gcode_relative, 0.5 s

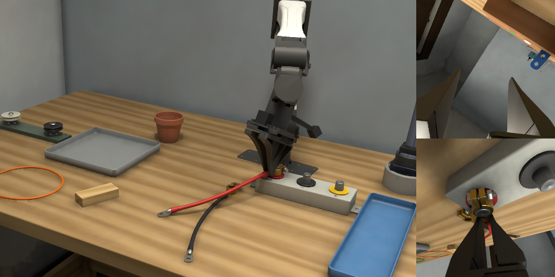R 223 -246 856, 42 -10 -90, 27 96 2, 12. L 278 322 906, 96 -23 -16, 17 92 -36, 75. Camera 1224 191 1342, -80 -48 -36, -53 85 5

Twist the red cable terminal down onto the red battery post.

T1 G91 G1 X0.5 Y2.4 Z-1.1 A-0.4 B-0.4 C8.2 S6.8
